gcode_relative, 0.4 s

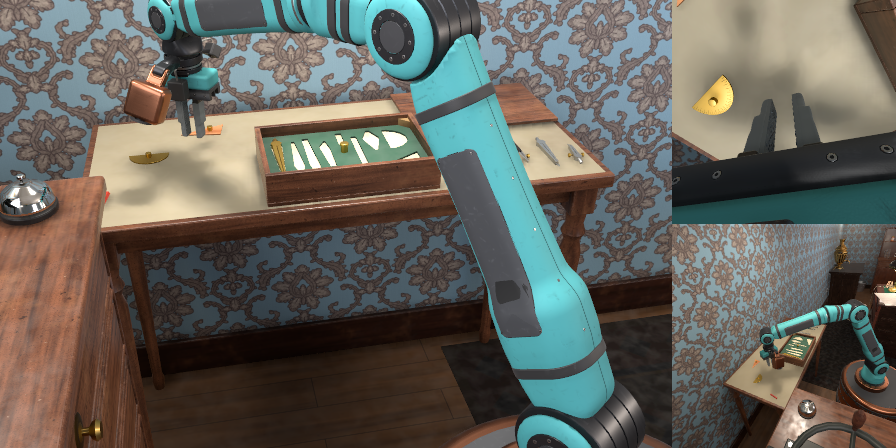R 876 235 77, -1 -1 -100, -73 -68 1, 19. Camera -411 651 688, 74 -42 -53, -50 -87 -2

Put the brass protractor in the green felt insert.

G91 G1 X54.1 Y49.5 Z-18.0 A-0.1 B0.1 C-11.7 S19.2
